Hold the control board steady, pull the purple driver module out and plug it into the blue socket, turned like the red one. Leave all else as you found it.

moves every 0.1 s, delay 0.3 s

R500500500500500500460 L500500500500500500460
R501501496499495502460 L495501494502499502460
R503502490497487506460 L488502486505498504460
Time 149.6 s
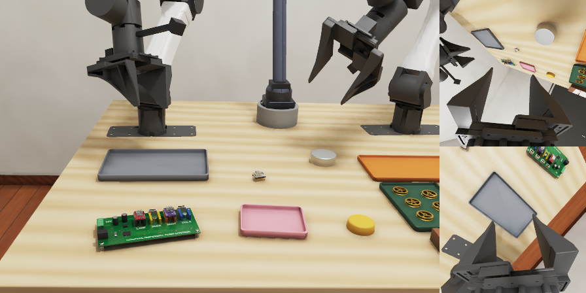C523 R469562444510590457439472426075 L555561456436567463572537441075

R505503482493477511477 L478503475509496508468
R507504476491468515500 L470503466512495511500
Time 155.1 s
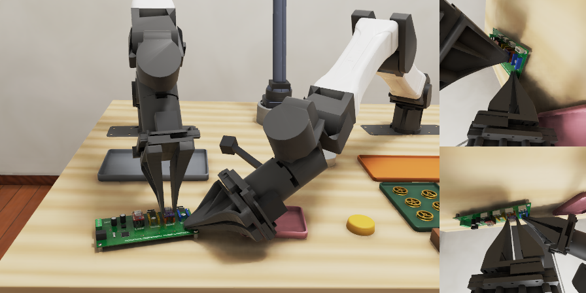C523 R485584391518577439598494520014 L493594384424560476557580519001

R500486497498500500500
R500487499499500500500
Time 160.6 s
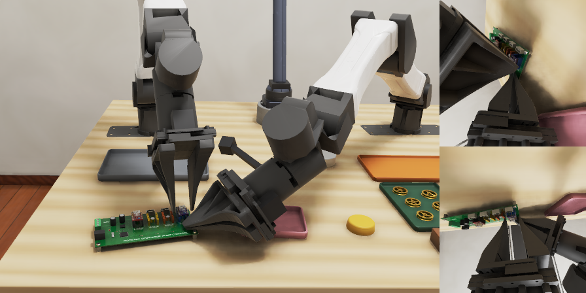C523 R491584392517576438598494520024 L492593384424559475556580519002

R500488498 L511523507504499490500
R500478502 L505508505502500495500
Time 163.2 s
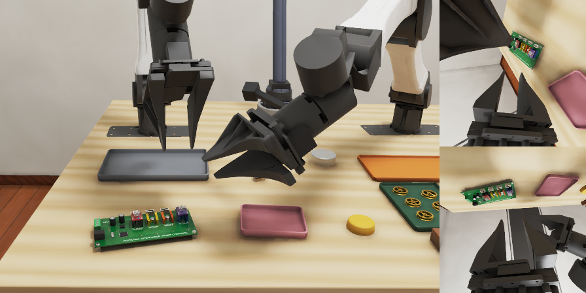C523 R488563401518576437598494521038 L501569387422558476555582518030

hold
hold
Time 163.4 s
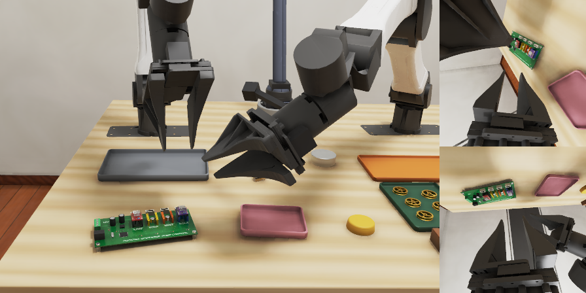C523 R488563401518576437598494521038 L501569387422558476555582518030

done
